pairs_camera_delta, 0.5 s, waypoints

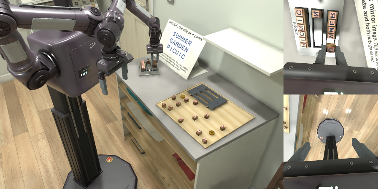R -104 -42 999, 4 79 62, -59 52 -62, 110. L 94 -238 1800, 5 79 61, 100 -6 0, 23. Base. Camera 1004, -4 -79 -62

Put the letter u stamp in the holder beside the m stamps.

R: position x=+0 y=+1 z=-1 rotation rx=+0.0 ry=+0.1 rz=-0.1 | L: position x=-1 y=+0 z=+5 rotation rx=-0.1 ry=-0.4 rz=-0.2 grip=-8 | base forward=+0 left=+0 turn_left=+0.0
